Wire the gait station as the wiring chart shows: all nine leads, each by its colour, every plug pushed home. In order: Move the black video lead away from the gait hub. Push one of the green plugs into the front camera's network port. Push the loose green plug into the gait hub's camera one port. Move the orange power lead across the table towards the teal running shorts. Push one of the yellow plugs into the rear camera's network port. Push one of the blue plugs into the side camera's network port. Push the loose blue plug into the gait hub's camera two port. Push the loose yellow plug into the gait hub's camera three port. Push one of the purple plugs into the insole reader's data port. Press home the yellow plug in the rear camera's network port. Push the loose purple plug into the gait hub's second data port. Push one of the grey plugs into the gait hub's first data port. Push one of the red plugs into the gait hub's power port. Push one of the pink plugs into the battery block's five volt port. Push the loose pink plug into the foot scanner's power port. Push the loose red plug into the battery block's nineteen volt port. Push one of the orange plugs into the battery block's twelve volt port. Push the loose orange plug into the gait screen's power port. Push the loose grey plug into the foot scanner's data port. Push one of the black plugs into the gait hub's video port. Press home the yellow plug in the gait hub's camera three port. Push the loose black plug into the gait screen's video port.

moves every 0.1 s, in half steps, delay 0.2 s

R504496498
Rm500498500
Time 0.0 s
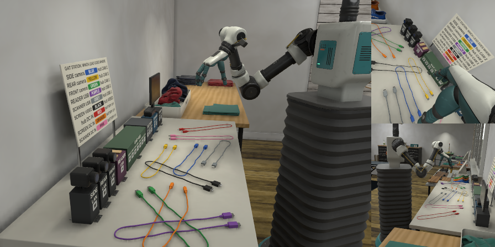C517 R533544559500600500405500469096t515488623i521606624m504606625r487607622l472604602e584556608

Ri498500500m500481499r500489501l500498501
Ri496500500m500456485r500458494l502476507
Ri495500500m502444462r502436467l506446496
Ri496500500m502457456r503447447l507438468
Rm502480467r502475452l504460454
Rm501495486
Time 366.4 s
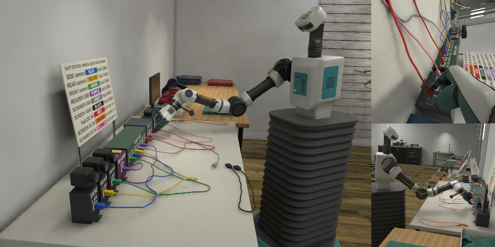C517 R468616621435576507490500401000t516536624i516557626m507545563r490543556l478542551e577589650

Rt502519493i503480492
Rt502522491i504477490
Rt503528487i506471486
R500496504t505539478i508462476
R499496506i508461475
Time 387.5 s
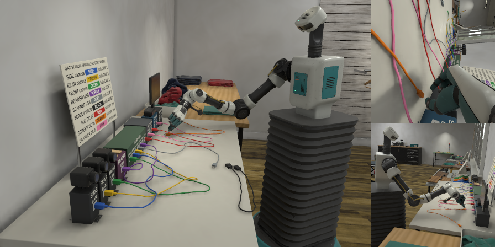C517 R484619632433574494509500400010t515529625i515565626m506543574r490540566l478539559e589598671

hold
R501504498500496500500
R500514500500492500500
R500520500500490500500
R500522500500492500500
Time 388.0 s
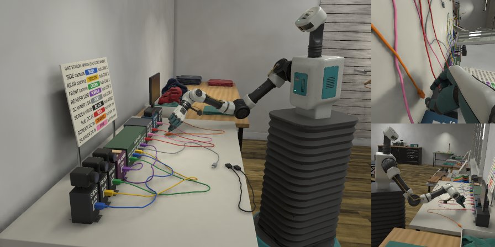C517 R484620632433574492511500401010t515529625i515565626m506543574r490540566l478539559e588598671

R500520500
R501516498
hold
R503500499
hold
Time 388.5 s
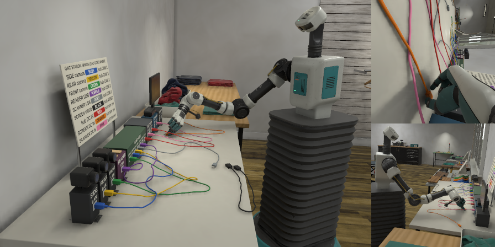C517 R484626632434574489516500401010t515529625i515565626m506543574r490540566l478539559e587598671

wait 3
R502498501
Rt501501500
hold
hold
Rt501505500i501494500
Rt500505500
Rt500505500i501493500
Rt500505500i501492500
Rt500505500i501492500
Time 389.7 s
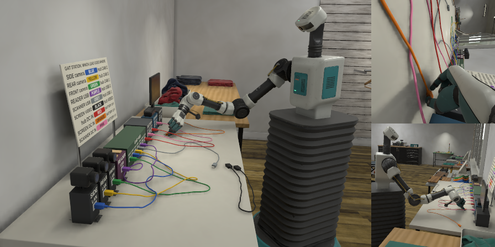C517 R484626632434574489516500401004t515533625i515562626m506543574r490540566l478539559e587598671

Rt500501500
Rt501512496i502486495m500500499r500500499l501501499
Rt503522491i505476489m500500497r500500497l501501497
Rt504531485i506470483
R503500499i506470484m500500497r500500497
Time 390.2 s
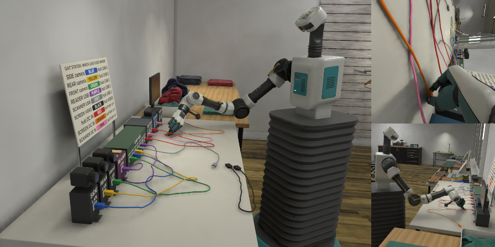C517 R484626632434574489516500401001t515535625i516557627m506543574r490540566l478539559e587598671

R503486499t504530486i507468484m500500497r500500497l500500498
R503462499500502500500t504529487m500500497l501500498
R498436483500508500500t504526489i506471486m500500497r500500497l501501498
R495424453500514500500t503518494i504479492m500500497r500500497l500501498
R487438421500520500500t502516495i503482493m500500497l500500498
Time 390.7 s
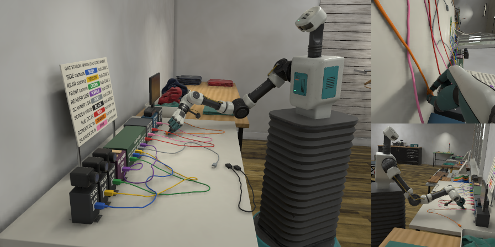C517 R484622632434574490514500401000t515537624i516557626m506543569r490540561l479540555e587597671

R480470401500524500500t502515495i503483494m500500497r500501497l500500498
R471498405500524500500t503517494i503482493m500500497l500501498
R460516433502524501500t503520493i504480492
R454520467502518501500t503523491i504476490m500501498r499501499l500501499
R458514490501510503500t504526490i504474488
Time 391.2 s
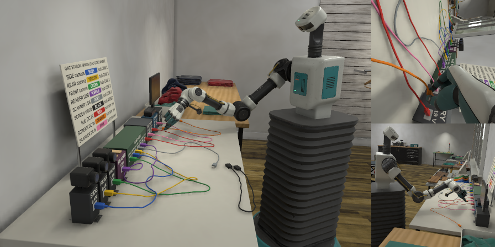C517 R479613614434575501498499400000t514536625i516557626m507544565r490541558l479541552e584597650

R468504503t506527488i500471485r500501499
R486500504t510530486i503469483r500501499
Rt511527488i505472487l500500499
Rt510519493i503481492m500501499r500501499
Rt509515495i502485494
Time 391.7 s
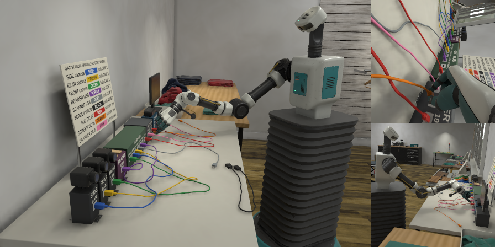C517 R469616610433574507489500401000t511537624i516556626m507545563r490542556l478542551e579591643

Rt506516495
Rt502516495
hold
hold
R499494502499492497500
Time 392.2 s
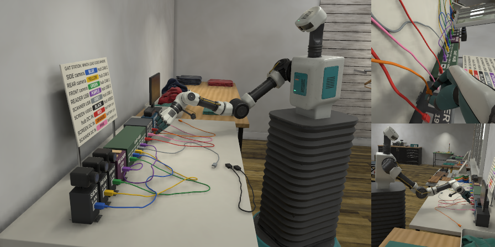C517 R469617610433574507489500401001t518535625i516557626m507546562r490543556l478542550e579591643

R495492504500484496500
R491492504500486496500t500518494i503483494
R490496501t500516494i503484494
hold
hold
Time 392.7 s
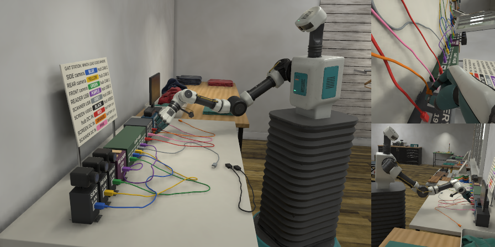C517 R468616610435576502497500400001t517536625i516557626m507546562r490543556l478542550e575586644

hold
hold
R503494499
R500492500
R495492501
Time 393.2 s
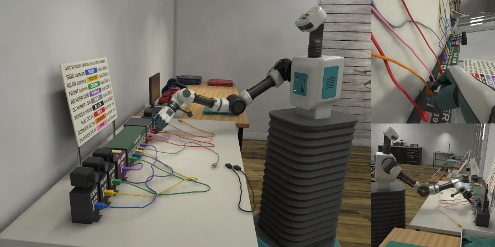C517 R467616610435576502497500400001t516536625i516557626m507546562r490543556l478542550e575585644

R492494502
hold
Rt501519494i503481493
R498498499t501522492i504478491
Rt501524490i504475489
